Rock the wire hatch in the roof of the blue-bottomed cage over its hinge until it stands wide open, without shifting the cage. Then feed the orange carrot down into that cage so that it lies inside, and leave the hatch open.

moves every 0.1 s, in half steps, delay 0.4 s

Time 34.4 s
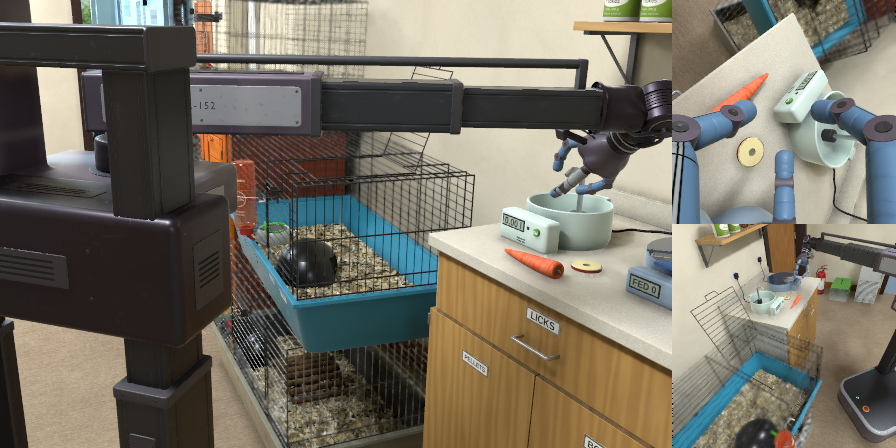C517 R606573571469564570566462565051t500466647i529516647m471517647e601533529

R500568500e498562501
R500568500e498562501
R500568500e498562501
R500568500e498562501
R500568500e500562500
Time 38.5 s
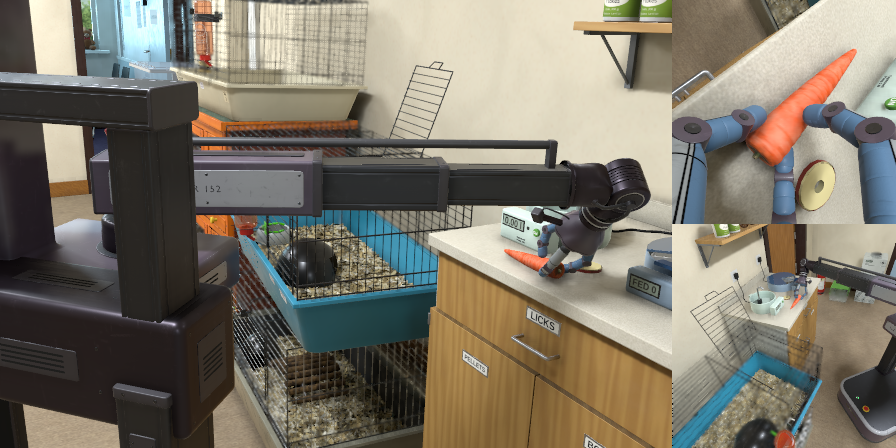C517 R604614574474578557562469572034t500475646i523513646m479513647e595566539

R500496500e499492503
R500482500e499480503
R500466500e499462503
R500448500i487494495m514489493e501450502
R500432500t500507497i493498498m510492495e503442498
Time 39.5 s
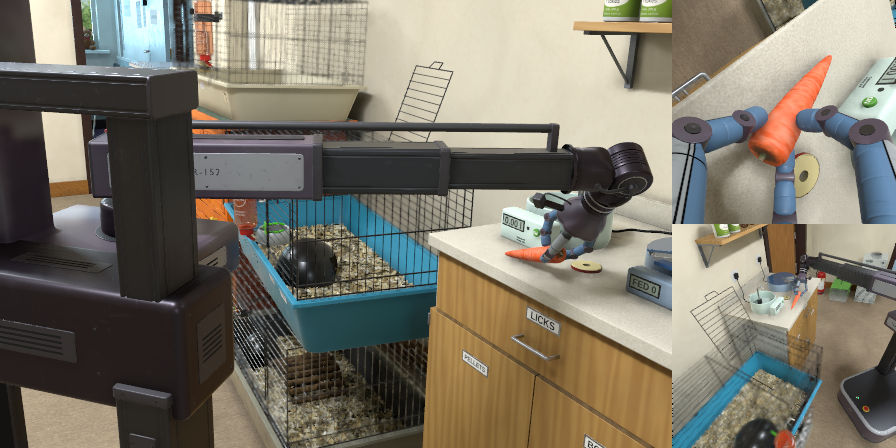C517 R604605574474578557562468571029t500476646i517510645m479513646e595557538

R500430500t500510496i496497498m511488493e502438499
R500430500t500511495i495497497m512487492e502438499
R500434500i495497498m512486493e501438502
R500442500t500512495i496497498e499438505
R500458500t500511496m511486493e499454505
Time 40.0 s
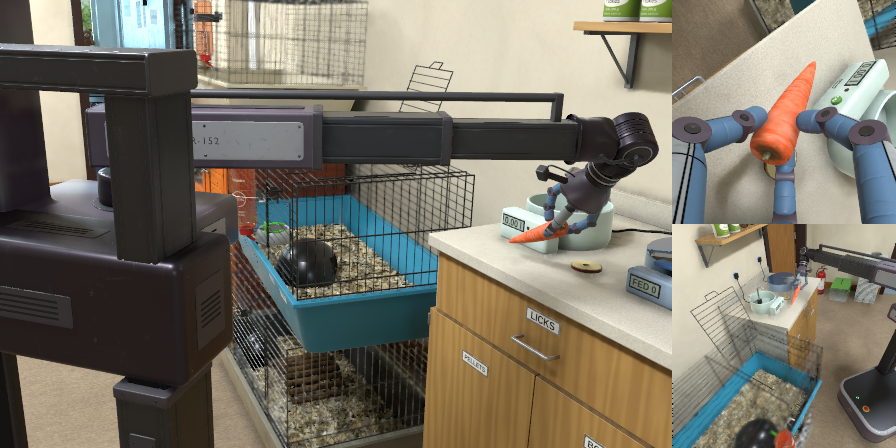C517 R604593574474577558563468571029t500476646i516511645m480513646e595547538

hold
Ri497498499
hold
hold
R489498516501496502500t499512495i498498499m512486492
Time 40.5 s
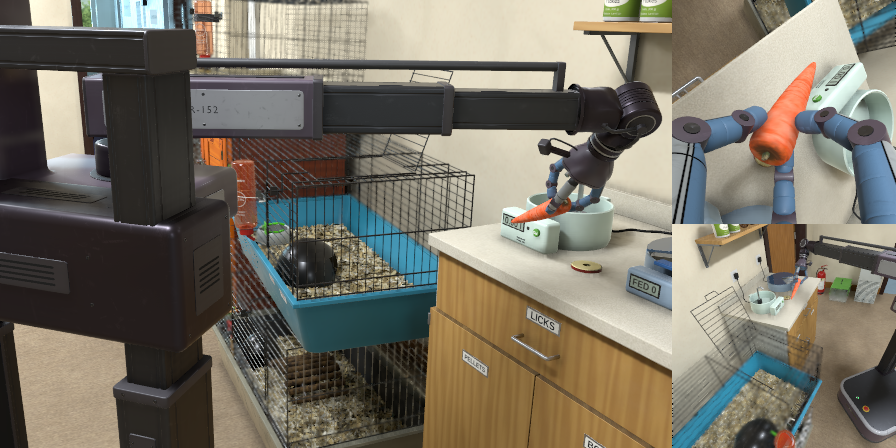C517 R604582574474578556562469572028t500476646i515510644m480512646e595535539

R477496532503492501500
R459494557505486501500t499512495i499498499
R445492575505480501500
R428488597508474502500
R413486615509470504500t499512495i500499500m511486493
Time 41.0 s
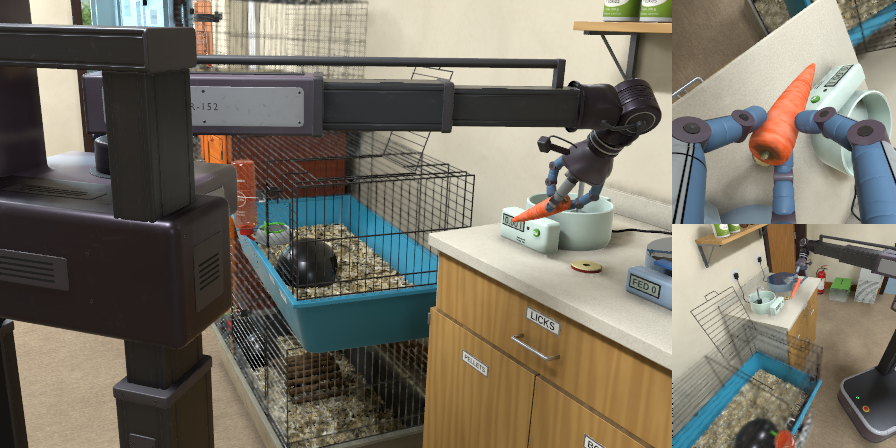C517 R603582576473578556561469573028t500475646i515510644m479511646e595533541

R404484628512468504500
R401484631512468504500
R399482631514468503500
R399482631515468502500
R397480632515468502500
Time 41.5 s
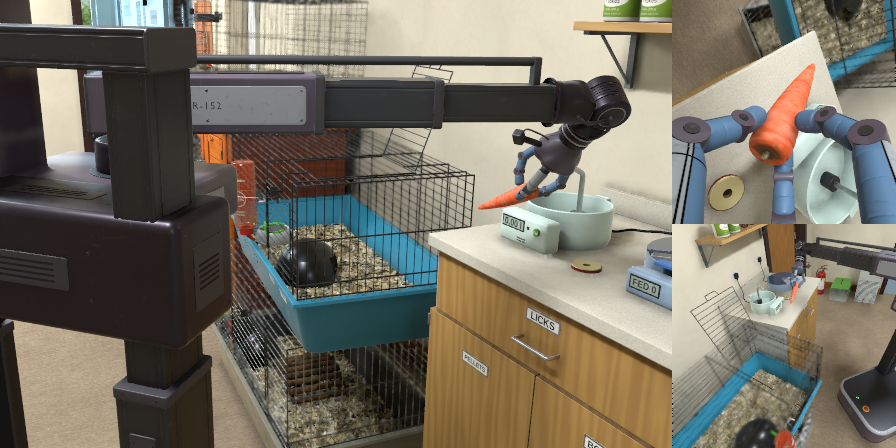C517 R589579595463575555549466580028t500475646i516510645m479511646e587533558

R396480630515468502500
R397480632515470502500
R399482631514474503500
R401484634512476504500
R404486635509478504500
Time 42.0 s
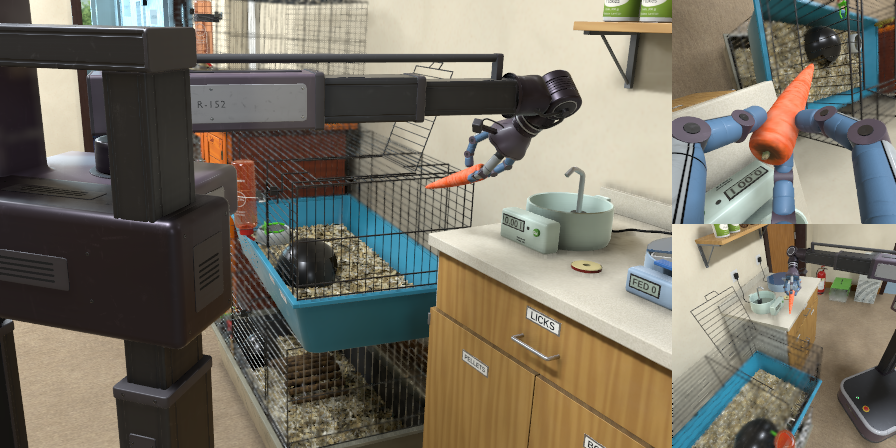C517 R569576621450569552531459586028t500475646i516510645m479511646e576533582

R405490636507482503500
R406494638504484502500
R407500640498486501500
R409508641495488499500
R411516640490490495500
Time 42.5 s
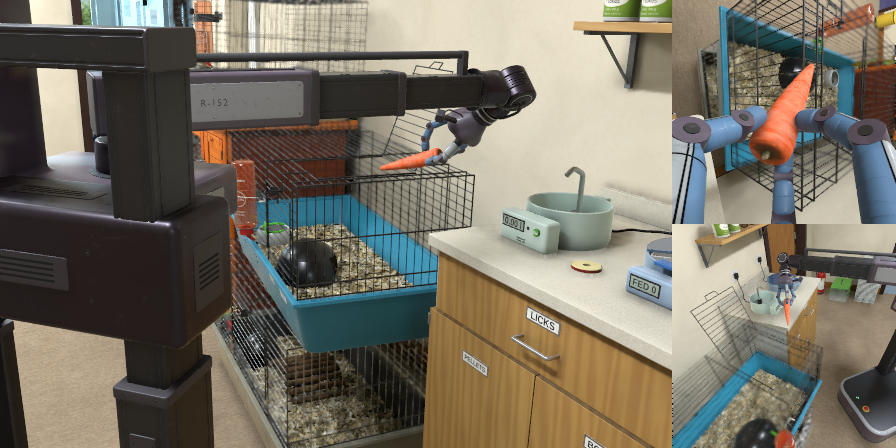C517 R551573644441565548518453586028t500475646i516510645m479511646e566533602

R412524634487492489500
R416534628484492484500
R423542621479494477500
R430550612479492468500
R439556604476492461500
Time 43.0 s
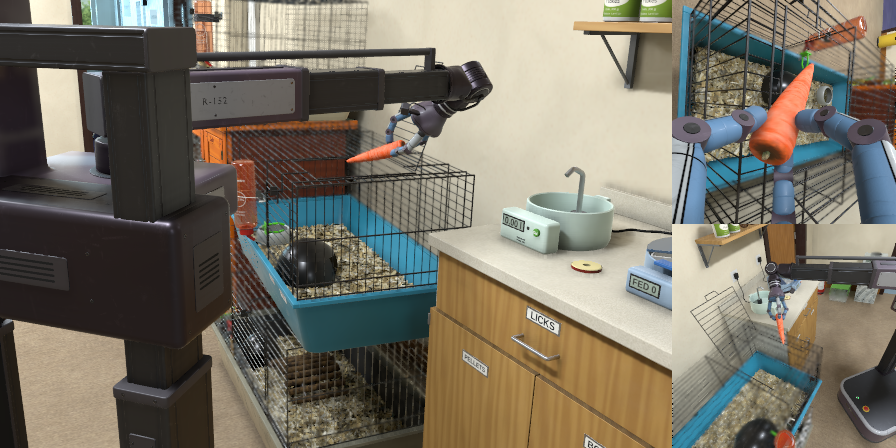C517 R531575675438568539509456589028t500476646i516510645m479511646e549533636

R449560594477490453500
R457558584477488446500
R467552573479484442500
R474544562480480440500
R484534551480478440500
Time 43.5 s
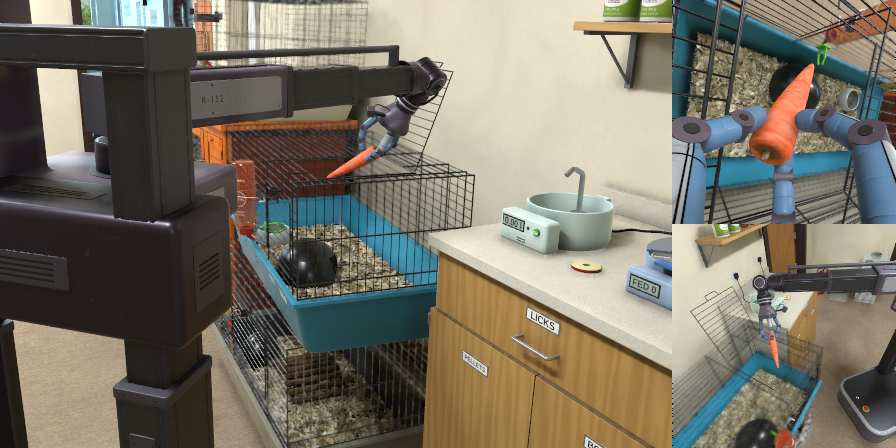C517 R518585696452584524496470595028t500476646i516510645m479511646e531533663

R489522544480476440500
R496512535483476445500
R498502527486478453500
R500498519487482463500
R499496514491486473500
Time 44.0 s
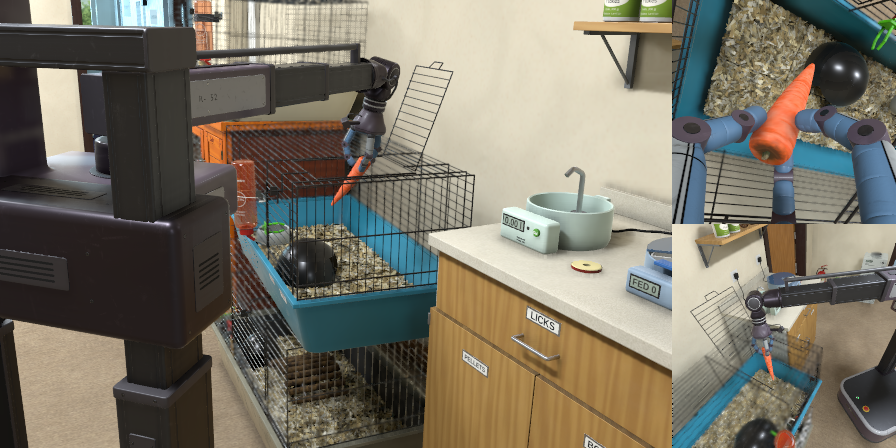C517 R514594708487599507475490596028t500476646i516510645m480511646e509533683

hold
hold
R500498500498498497500
hold
hold
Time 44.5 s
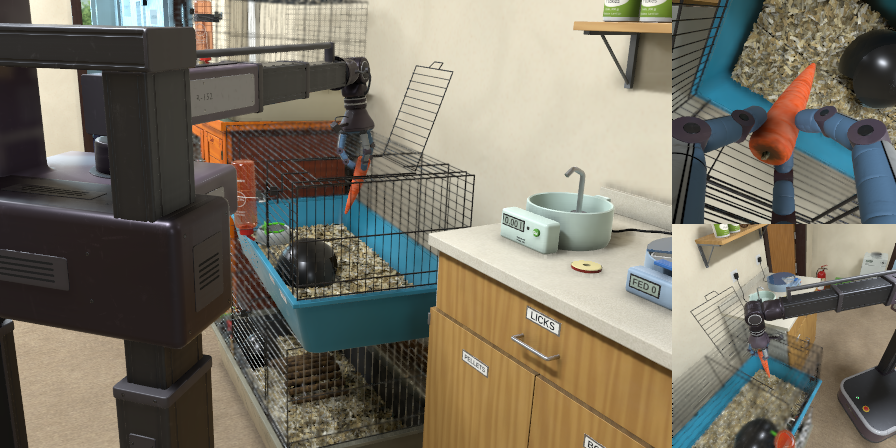C517 R515595712511599499463505593028t500476646i516510645m480511646e497533690

hold
R500500500
R500506500
R500514500e500516500
R500528500e500528500
R500542500e502542499
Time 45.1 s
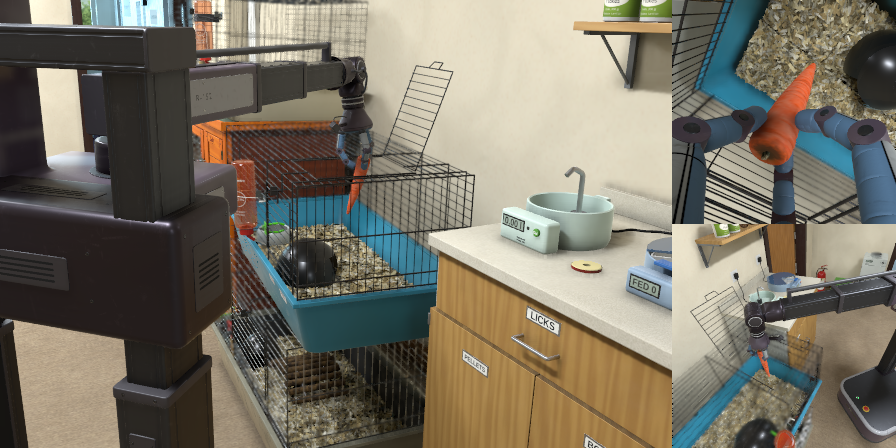C517 R515594712514599498462507592028t500476646i516510645m480511646e495533691

R500556500e502552499
R500568500e503558498
R500572500e503560498
R500574500e502562499
R500576500e502562499
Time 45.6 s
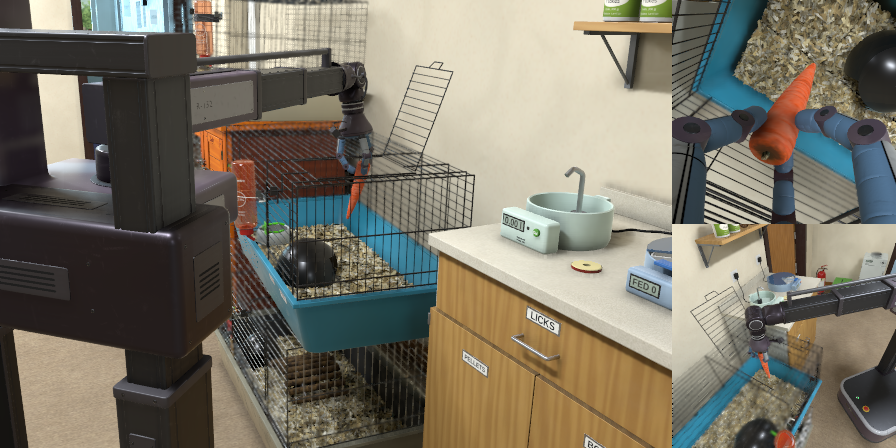C517 R515600712514599498462507592028t500476646i516510645m480511646e495539691

R500574500t499512495i500498500e502562499
R500572500e502562499
R500572500e500562500
R500574500e502562499
R500574500e500562500
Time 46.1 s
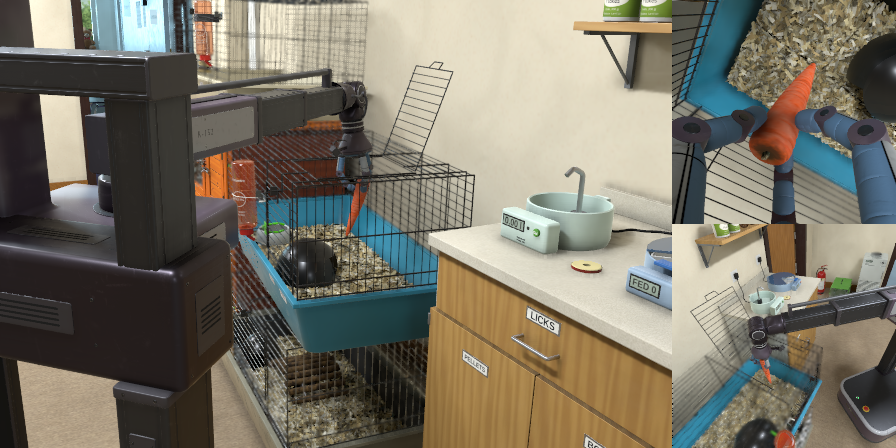C517 R515612712513599498462507592028t500476646i517509645m480511646e495551691

R500572500e500562500
R500574500e500562500
R500574500e500562500
R500574500e502562499
R500574500e502562499
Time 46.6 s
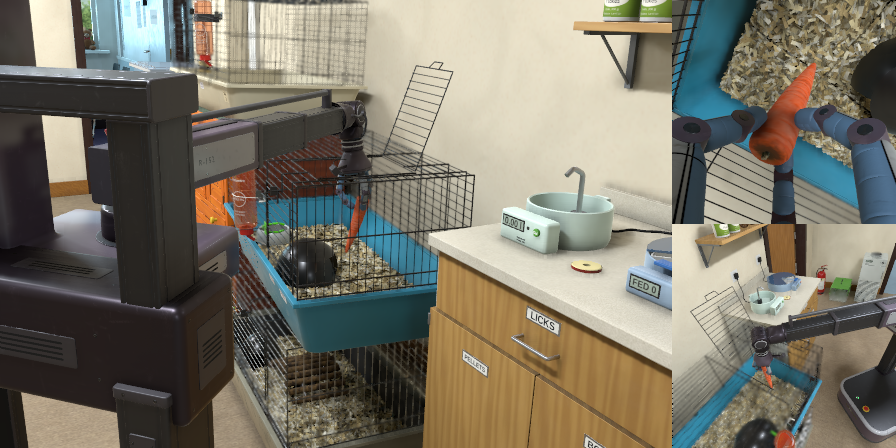C517 R515625712513599498462507592029t500476646i517509645m480511646e495564691

R500574500t499512495i499500500e500562500
R500570500e499562498
R500564500e497562499
R500552500e497554499
R500536500e497538499
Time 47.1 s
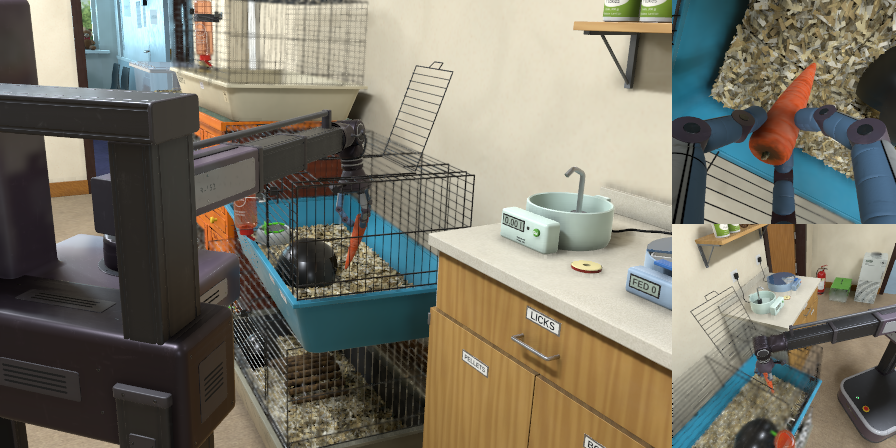C517 R515636712513599498462507592029t500476646i517509645m480511646e495574691

R500518500e499520498
hold
hold
hold
Rt499508497m508492496
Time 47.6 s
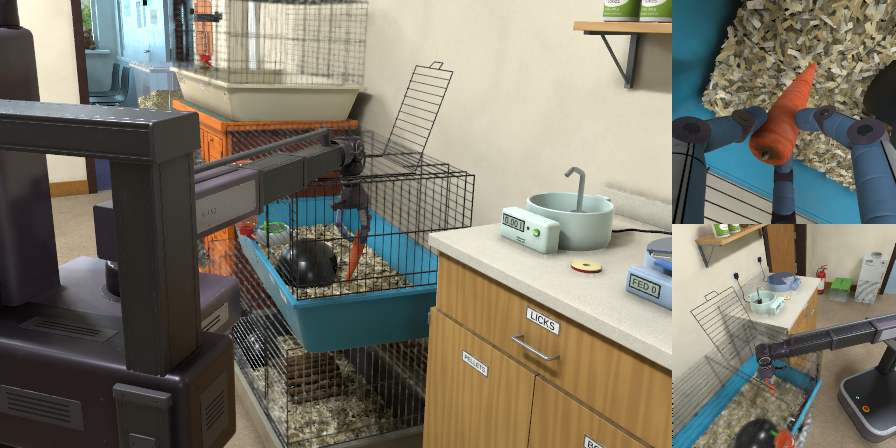C517 R515647712514599498462507592029t500476646i517509645m480511646e495586691

Rt500502499m502498499
Rt500499500i501500500m499500500
Rt500498500i502501500m499500500
Rt500498500m498500500
Rt500498500i503502500
Rt500494500i508505500m494503500
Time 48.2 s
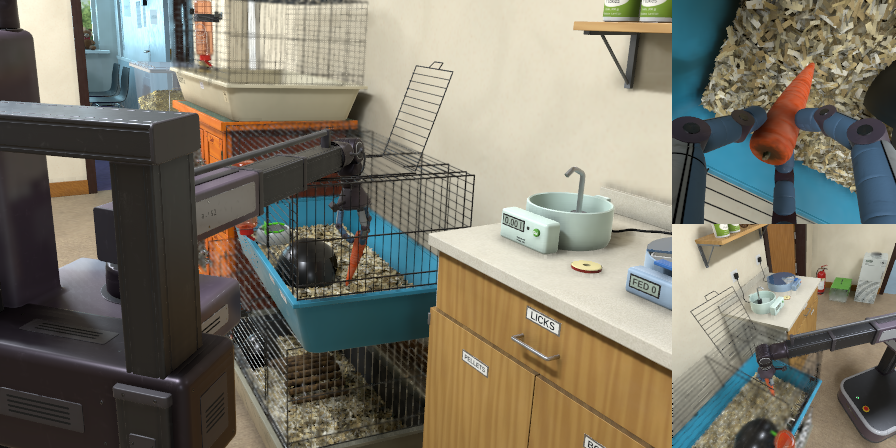C517 R515647712514599498462507592030t500475646i517509645m479513646e495586691

Rt500495500i508506501
Ri507505501
Ri504503501m498502500
hold
hold
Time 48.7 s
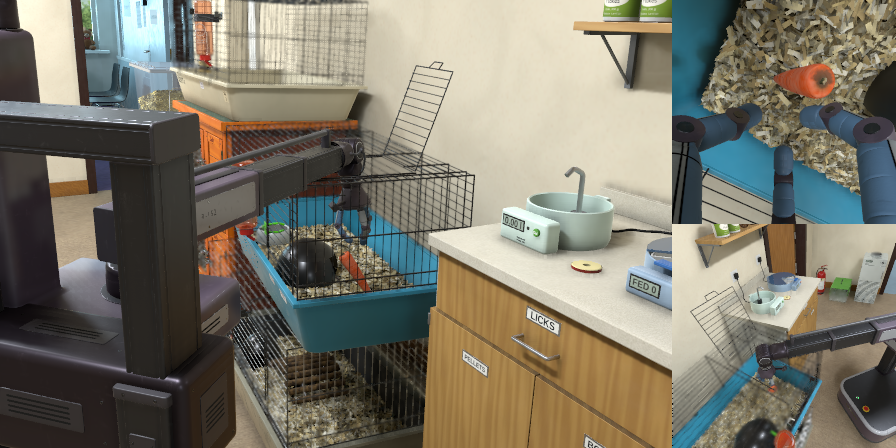C517 R515647712514599498462507592043t500468646i524513646m474515646e495586691

hold
hold
hold
hold
hold
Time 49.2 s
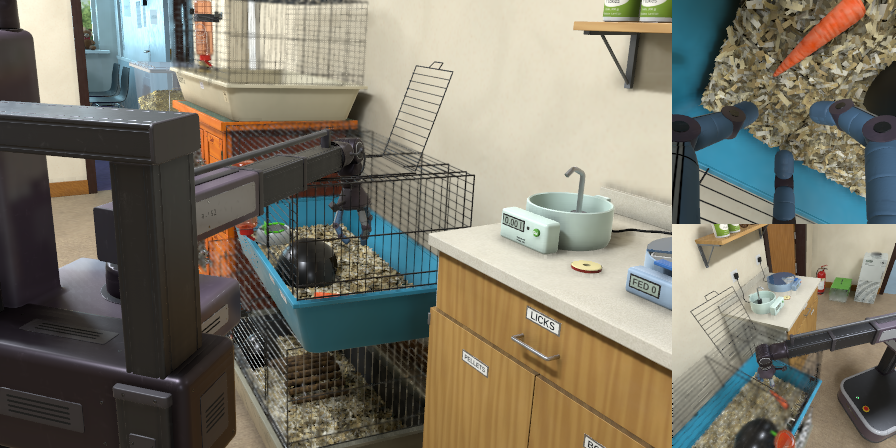C517 R515647712514599498462507592049t500468646i528516646m472516646e495586691

hold
R500496500
R500486500e500486500
R500474500e500476500
R500462500e500462500
R500452500e500452500
R500442500e499446498
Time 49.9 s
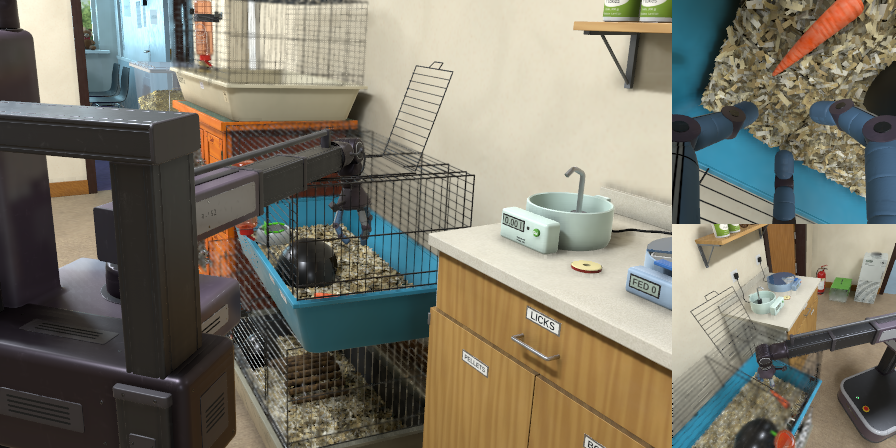C517 R515647712514599498462507592049t500468646i528516646m472516646e495586691

R500432500e497442499
R500424500e496440500
R500424500e497438499
R500426500e497438499
R500424500e499438498
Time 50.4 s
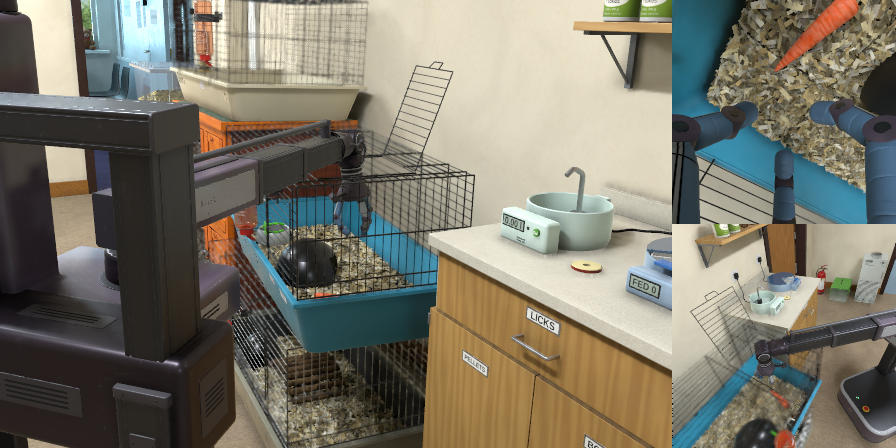C517 R515639712514599498462507592049t500468646i528516646m472516646e495576691

R500426500e499438498
R500426500e499438498
R500426500e499438498
R500426500e499438498
R500426500e499438498
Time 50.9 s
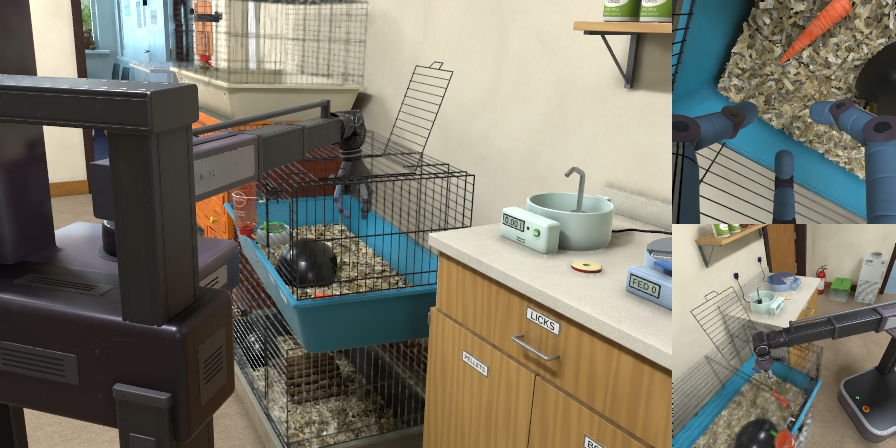C517 R515626712514599498462508592049t500468646i528516646m472516646e495564691

R500426500e499438498
R500426500e499438498
R500426500e499438498
R500424500e499438498
R500426500e499438498
